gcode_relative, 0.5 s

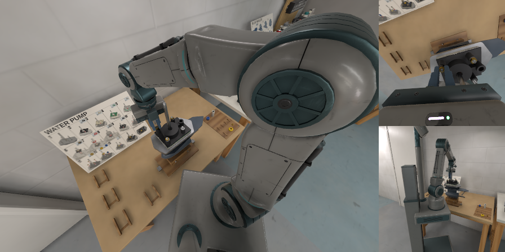R 269 341 313, -8 -6 -99, 63 -77 0, 12. Base. Head 9 55. Camera -5 161 739, 57 9 -82, 15 -99 0

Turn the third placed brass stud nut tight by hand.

G91 G1 X-0.5 Y-0.5 Z-0.2 A0.0 B0.0 C29.0 S27.4
